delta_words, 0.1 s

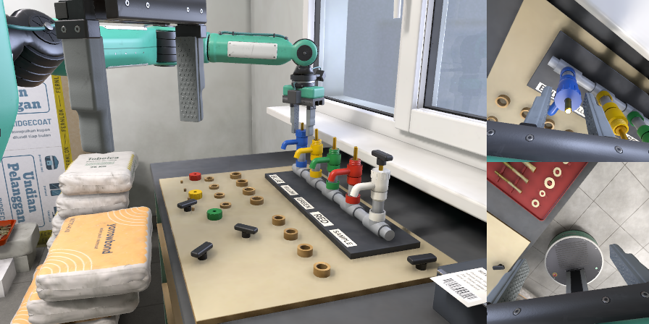R -74 59 327, 0 100 0, -41 0 -91, 110. L 159 242 1130, 0 100 0, 64 0 -77, 43. Base. Camera 403, 0 28 96, 100 2 0

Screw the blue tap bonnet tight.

R right 0 tipaway 0 L down 1 ccw 29 B500500500
